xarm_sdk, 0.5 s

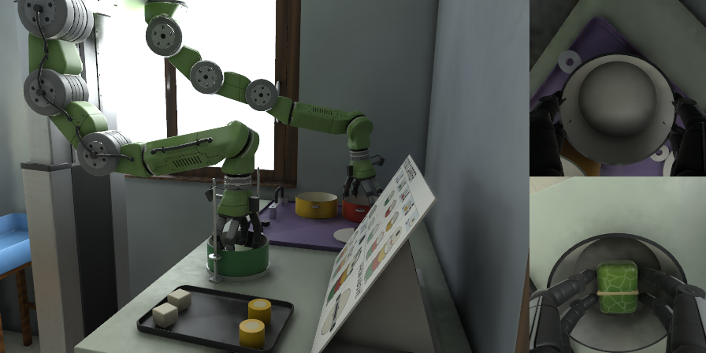R 468 -90 39, 0 0 -100, 14 99 0, 57, tips 18 -36 146, 18 36 146, -18 36 146, -18 -36 146. L 656 426 53, 11 12 -99, 73 -68 0, 126, tips 20 73 145, 18 -73 146, -18 -72 146, -18 72 146. Base. Camera 878 -874 384, -40 90 -19, 91 40 1
right.set_servo_cartesian([467.8, -89.8, 39.0, -179.9, -0.2, 172.0])
right.set_gripper_position(384)
right.move_thumb(18.4, -36.4, 146.3)
right.move_index(18.4, 36.5, 146.3)
right.move_middle(-18.4, 36.4, 146.3)
right.move_ring(-18.4, -36.3, 146.2)
left.set_servo_cartesian([656.4, 425.7, 53.3, -180.0, -9.4, 46.8])
left.set_gripper_position(850)
left.move_thumb(19.5, 73.3, 145.3)
left.move_index(18.4, -73.4, 145.5)
left.move_middle(-18.4, -72.0, 145.9)
left.move_ring(-18.4, 71.7, 146.0)
base.move(0.0, 0.0, 0.0)

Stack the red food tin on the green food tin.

right.set_servo_cartesian([468.2, -89.8, 56.8, -180.0, -0.2, 172.0])
right.move_thumb(18.4, -36.6, 146.3)
right.move_index(18.4, 36.8, 146.3)
right.move_middle(-18.4, 36.8, 146.3)
right.move_ring(-18.4, -36.4, 146.3)
left.set_servo_cartesian([656.7, 426.6, 70.0, -180.0, -9.7, 46.8])
left.set_gripper_position(781)
left.move_thumb(17.6, 40.3, 151.3)
left.move_index(19.4, -20.3, 149.6)
left.move_middle(-17.4, -22.0, 149.9)
left.move_ring(-17.4, 14.8, 148.0)
base.move(0.0, 0.1, 0.0)
